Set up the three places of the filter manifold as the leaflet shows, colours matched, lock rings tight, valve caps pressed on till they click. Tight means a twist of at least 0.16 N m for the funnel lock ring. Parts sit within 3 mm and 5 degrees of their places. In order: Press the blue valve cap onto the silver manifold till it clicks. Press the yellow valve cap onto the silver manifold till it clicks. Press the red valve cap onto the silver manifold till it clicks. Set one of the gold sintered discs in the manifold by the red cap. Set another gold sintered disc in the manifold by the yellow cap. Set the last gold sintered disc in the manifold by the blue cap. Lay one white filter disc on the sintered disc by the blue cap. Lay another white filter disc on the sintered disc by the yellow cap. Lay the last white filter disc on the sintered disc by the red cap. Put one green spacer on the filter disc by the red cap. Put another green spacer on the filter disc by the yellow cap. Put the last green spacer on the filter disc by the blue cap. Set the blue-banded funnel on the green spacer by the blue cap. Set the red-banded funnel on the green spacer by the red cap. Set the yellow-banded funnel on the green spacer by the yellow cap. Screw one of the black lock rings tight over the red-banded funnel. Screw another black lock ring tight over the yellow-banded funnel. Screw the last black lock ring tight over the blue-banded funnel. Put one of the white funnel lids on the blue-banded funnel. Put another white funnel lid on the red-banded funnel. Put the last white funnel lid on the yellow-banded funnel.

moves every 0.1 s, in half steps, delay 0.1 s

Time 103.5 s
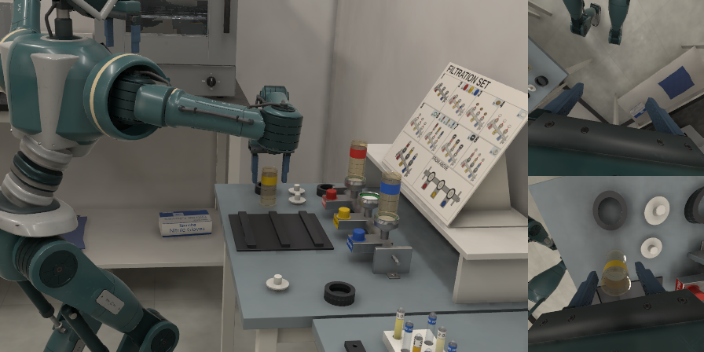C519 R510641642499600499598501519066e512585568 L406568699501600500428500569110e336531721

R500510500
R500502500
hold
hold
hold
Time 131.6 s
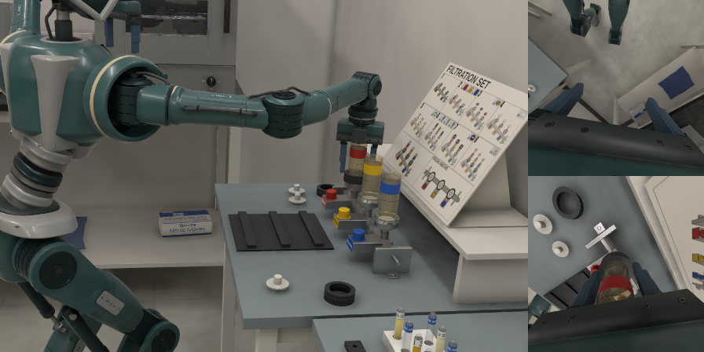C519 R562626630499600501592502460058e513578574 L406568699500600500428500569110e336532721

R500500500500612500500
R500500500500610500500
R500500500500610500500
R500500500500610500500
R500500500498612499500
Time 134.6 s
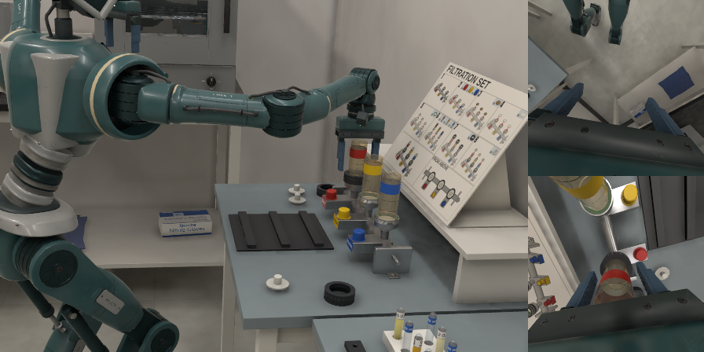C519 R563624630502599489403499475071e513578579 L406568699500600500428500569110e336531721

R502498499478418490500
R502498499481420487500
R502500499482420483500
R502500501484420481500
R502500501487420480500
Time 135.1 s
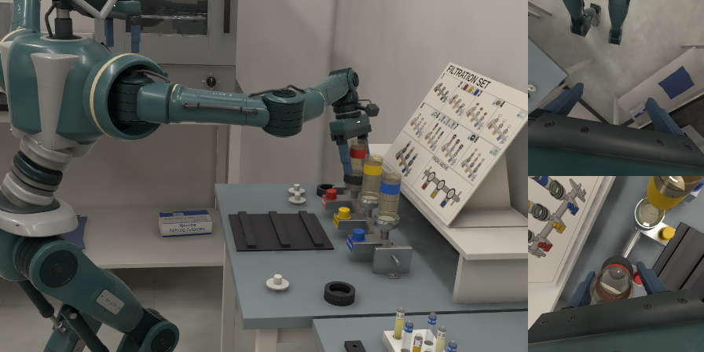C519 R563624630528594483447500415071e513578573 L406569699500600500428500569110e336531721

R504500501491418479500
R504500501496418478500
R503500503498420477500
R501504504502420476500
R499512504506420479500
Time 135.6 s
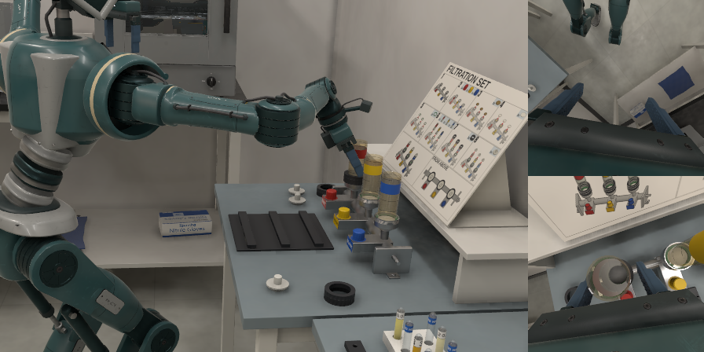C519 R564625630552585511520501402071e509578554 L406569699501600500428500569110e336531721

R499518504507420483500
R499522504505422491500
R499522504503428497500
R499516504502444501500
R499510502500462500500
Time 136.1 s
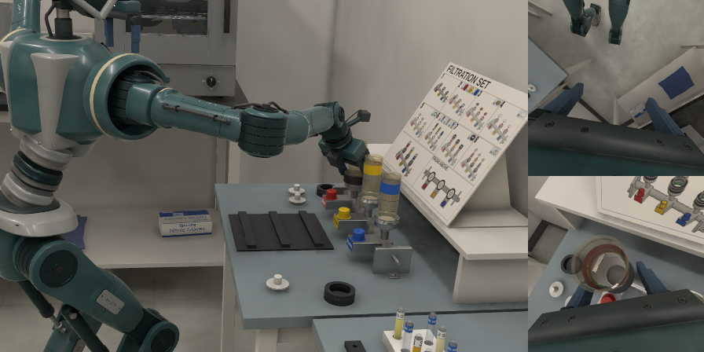C519 R564629631539579547576502435071e503579542 L406568699501600500428500569110e336531721

R500506500500480500500
R500502500
hold
hold
R500500500500500500483
hold
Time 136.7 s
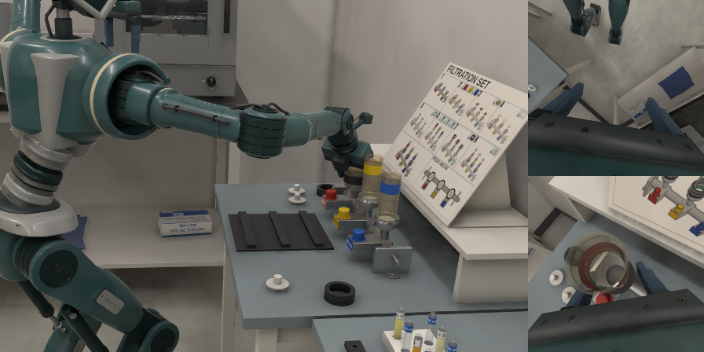C519 R564630631535579551581502442070e503579542 L406568699501600500428500569110e336531721

hold
hold
R500500500500506500500
R501500498500520500495
R501500498500532500500
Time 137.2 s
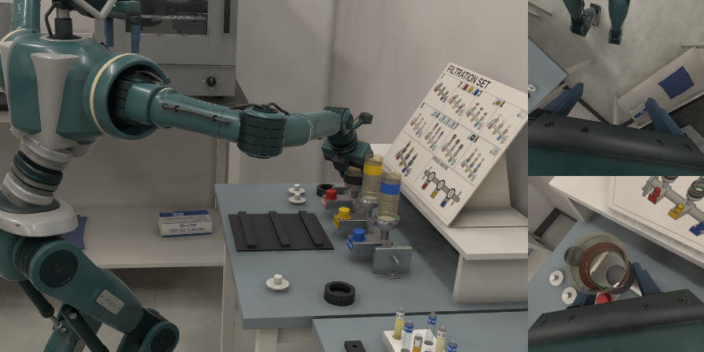C519 R564630631536579549579502439058e503579542 L406568699501600500428500569110e336531721

R501500498500536500500e506494508
R501500498498536499500
R501500498500538500500
R501500498500538500500
R501500498500538500500
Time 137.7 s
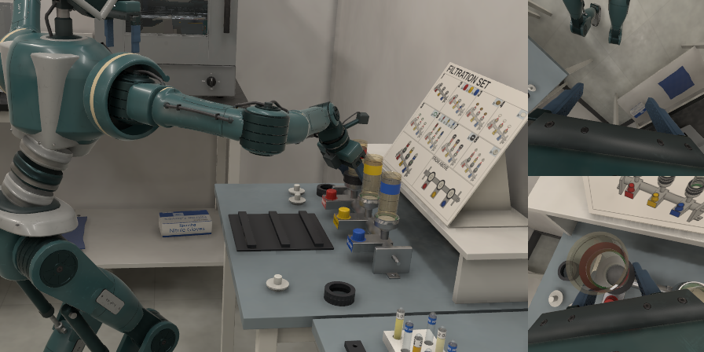C519 R564630631551579534554501416058e505579545 L406569699500600500428500569110e336531721

R501500498500538500500
R501500498500536500500
R501500498500536500500
R501500498498538499500
R501500498500538500500
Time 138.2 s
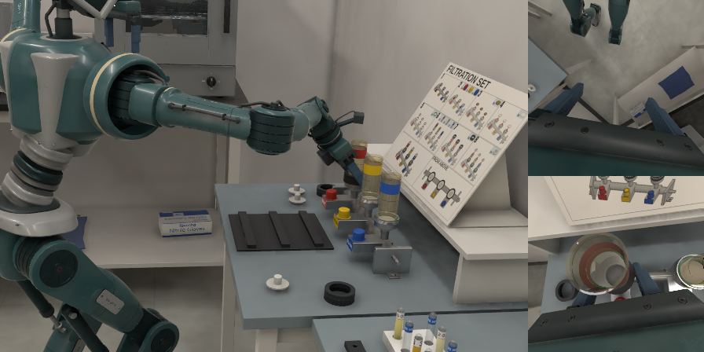C519 R564630630559579514522501402058e508580553 L406569699500600500428500569110e336531721

R501500498500538500500
R501500498500538500500e512500539
R499500498500536500500
R499500498500536500500
R499500498500536500500
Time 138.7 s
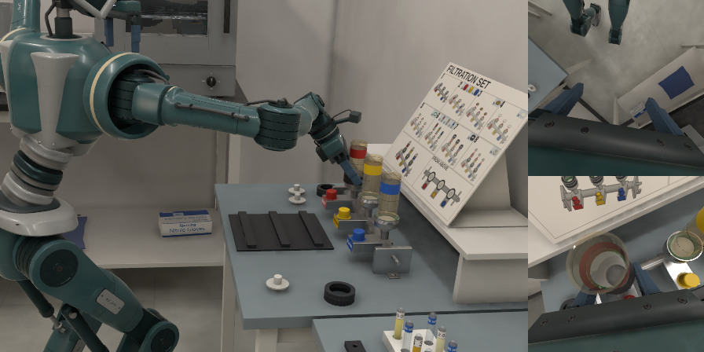C519 R564630630560580492486501401058e511581563 L406569699500600500428500569110e336531721

R499498498500538500500
R499498498500538500500
R498498499500536500500
R498498499500536500500
R498498499500532500500
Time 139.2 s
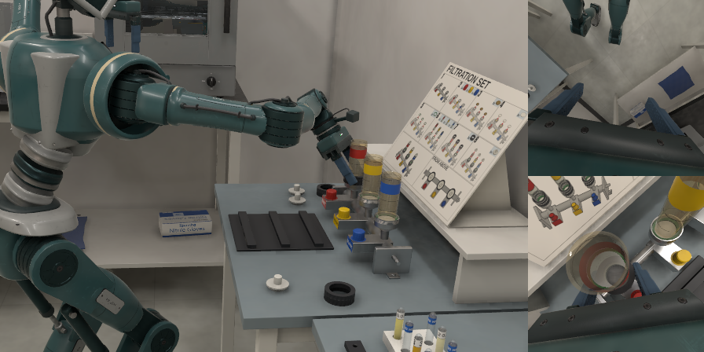C519 R564630629553580472453500412058e513583574 L406569699500600500428500569110e336531721

R498498499500518500500
hold
hold
R500498500500500500512
hold
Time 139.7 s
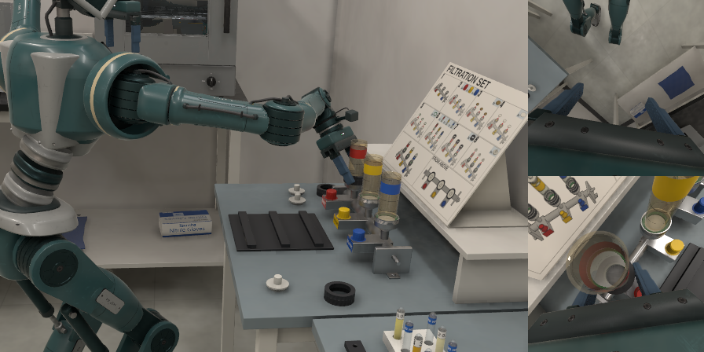C519 R564630629550580466443500418060e513583577 L406568699500600500428500569110e336531721

hold
hold
R500502500500494500500
R499500502500480500500
R502500501500460500500
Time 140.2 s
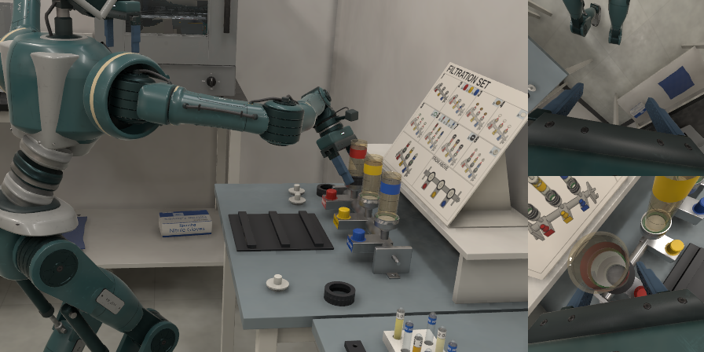C519 R564630629551580468446500416070e513583575 L406569699500600500428500569110e336531721

R503500503500438500500e493486434
R501500502500422500500
R499500504500416500500
R499500504500414500500
R498500506500414500500
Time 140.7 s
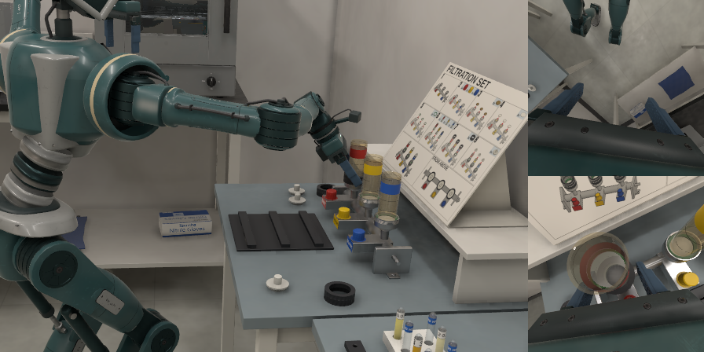C519 R564630630560579505507501400070e508580553 L406568699501600500428500569110e336531721

R498500506500414500500
R499500504500418500500
R499500504500426500500
R499500502500442500500
R499500502500458500500
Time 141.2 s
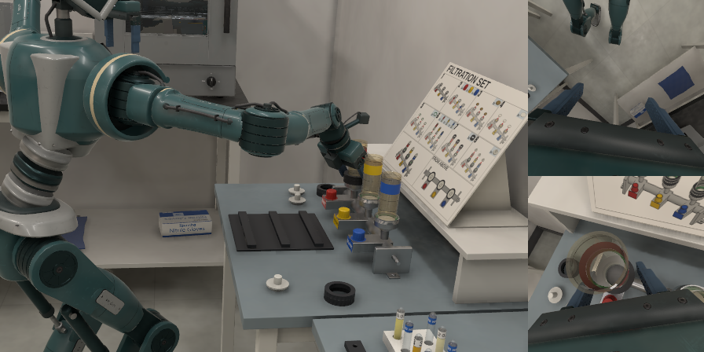C519 R564630631541579545572501431070e503579542 L406568699501600500428500569110e336531721

R498500501500478500500
hold
hold
hold
R500500500500500500483
hold
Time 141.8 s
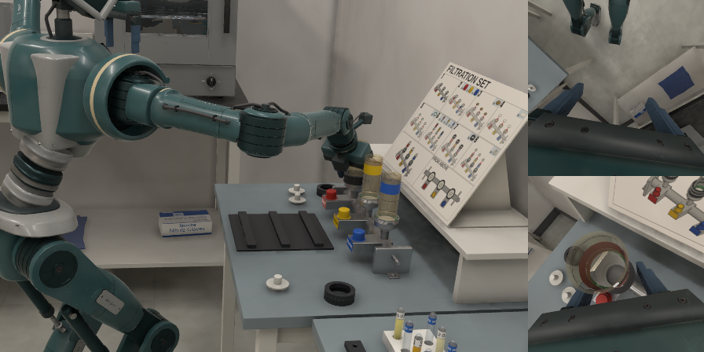C519 R564630631535579550581501442070e503579542 L406568699501600500428500569110e336531721

hold
hold
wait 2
R500500500500504500500
R500500500500516500500
R502500499500530500500
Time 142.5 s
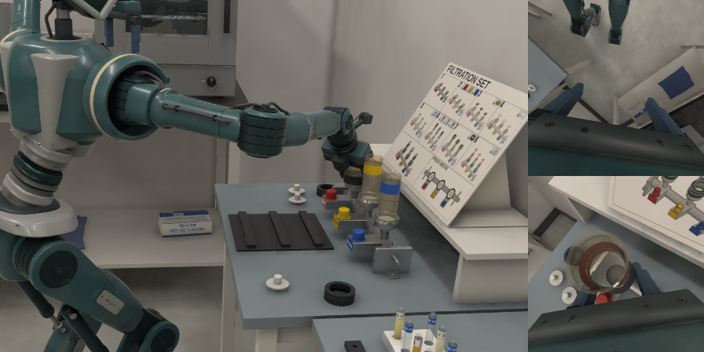C519 R564630631536579549580501440058e503579542 L406568699501600500428500569110e336531721

R502500499500538500500
R502500499500538500500
R502500499500538500500e508498515
R501500498500538500500
R501500498500538500500
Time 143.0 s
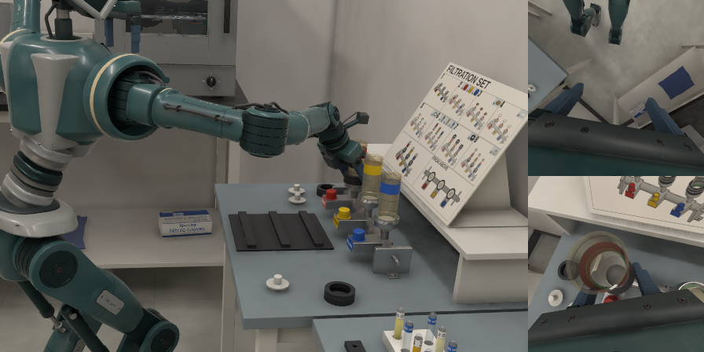C519 R564630631550579534555501416058e505579545 L406568699501600500428500569110e336531721

R501500498500538500500
R501500498500538500500
R501500498500536500500
R501500498500536500500
R501500498500538500500e513500535
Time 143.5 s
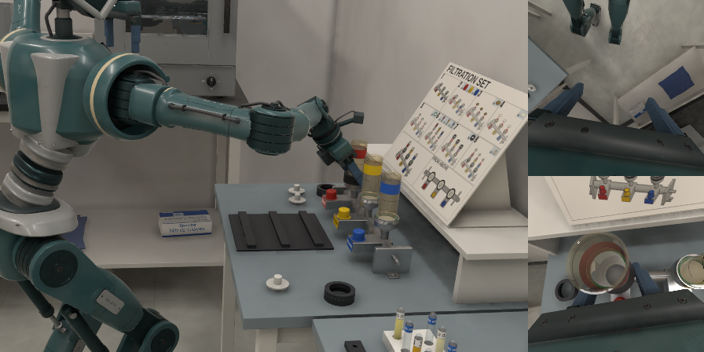C519 R564630630559580514523501403058e508580552 L406569699500600500428500569110e336531721

R501500498500538500500
R501500498500538500500
R501498498500538500500
R501498498500536500500
R501498498500536500500
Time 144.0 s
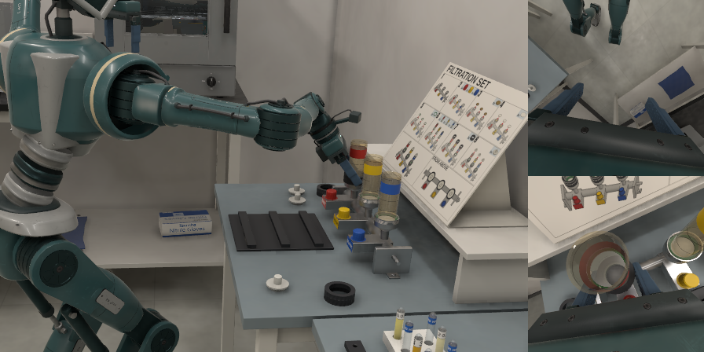C519 R564630630560580492487501401058e511581563 L406569699500600500428500569110e336531721

R501498498500536500500
R501498498500538500500
R501498498500538500500e507496543
R499498498500538500500
R499498498500534500500
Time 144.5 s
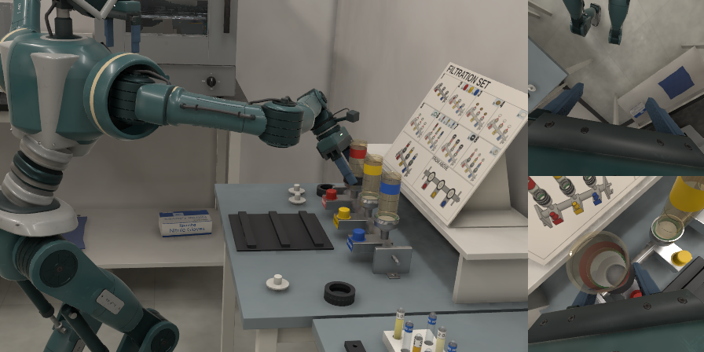C519 R564631629554580473454500411058e513581574 L406569699500600500428500569110e336531721

R500498500500522500500
R500498500
hold
hold
R500498500500502500512
hold
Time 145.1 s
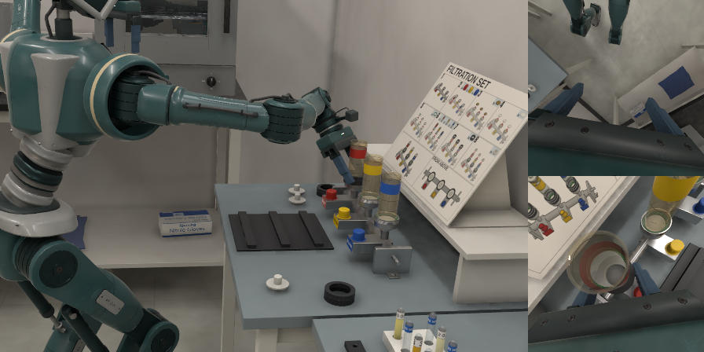C519 R564631629550580466444500417058e513582577 L406568699500600500428500569110e336531721

hold
hold
R500502500500496500500
R500502500500484500500
R500502500498470499500
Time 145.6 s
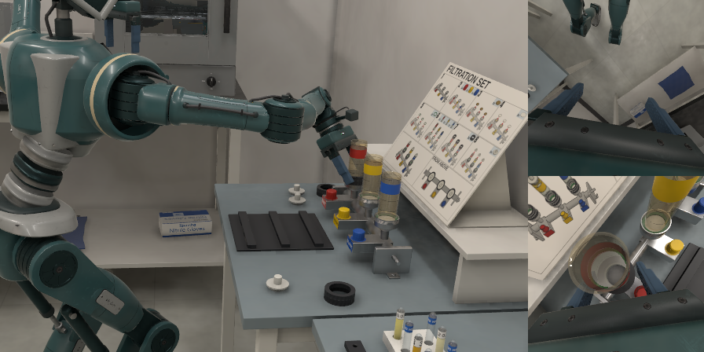C519 R564630629550580467445500416070e513582575 L406569699500600500428500569110e336531721

R501500502500452500500
R501500504500438500500
R501500502500434500500
R501500502500436500500
R499498502500452500500
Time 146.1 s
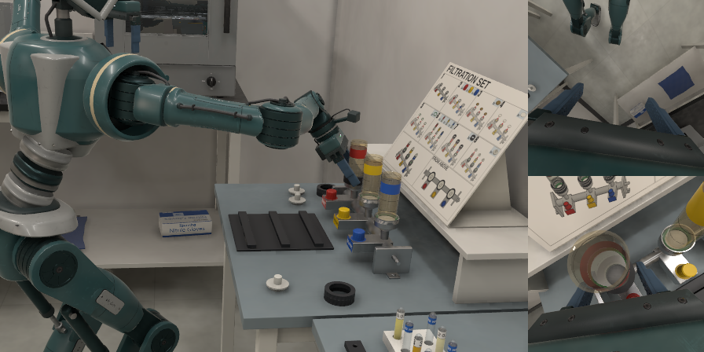C519 R564630630561579495492500400070e510581559 L406569699501600500428500569110e336531721

R499500502500468500500
R499500502500484500500
hold
hold
R500500500500500500483
